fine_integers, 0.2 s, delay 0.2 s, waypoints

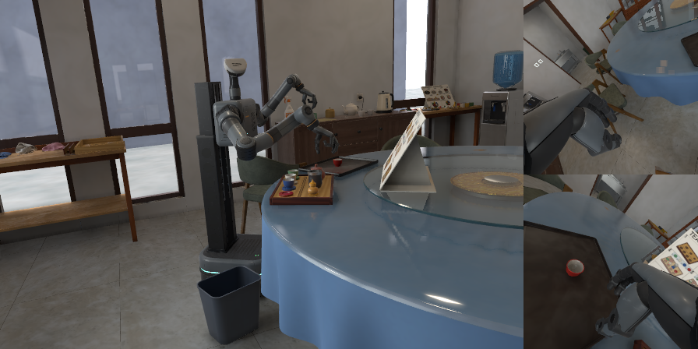R 571 -154 871, -1 -1 -100, 97 23 -1, 57, tips 17 10 124, 27 83 125, 6 83 125, -13 40 67. L 375 554 1046, -1 0 -100, -99 -11 1, 22, tips 17 -28 123, 25 -66 125, 6 -66 124, -13 -40 67. Base. Camera 820 -2041 1212, -29 93 -23, 96 29 -7
57067,-15430,87051,-19439,-24639,212,5655,1672,1024,12361,2686,8309,12464,560,8349,12486,-1306,3983,6687,37526,55377,104634,23409,-20900,-73,2206,1697,-2753,12346,2524,-6602,12469,560,-6618,12443,-1311,-4026,6660,0,0,0

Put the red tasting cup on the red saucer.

59570,-6335,85051,-19338,-24721,76,5678,1672,1047,12360,2658,8315,12463,560,8318,12489,-1318,3982,6654,37505,55373,104643,23401,-20897,-60,2246,1703,-2675,12329,2533,-6599,12469,560,-6656,12413,-1328,-4022,6667,20,-3,0
